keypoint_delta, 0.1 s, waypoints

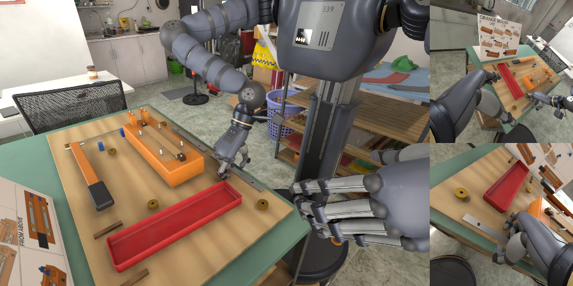R 47 431 511, 15 99 7, -77 16 -61, 23, tips 16 21 106, 17 74 107, 7 44 73, -10 40 64, -22 40 57. L 148 186 213, -19 57 80, 92 -18 34, 96, tips 15 12 123, 21 -106 124, 4 -106 125, -13 -107 122, -28 -104 102. Base. Camera 441, -2 54 84, 100 3 0

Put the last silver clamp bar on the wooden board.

R497489500497500500504499505t500500500i500499500m500500500r500500502l501500502 L499500500 B500500500
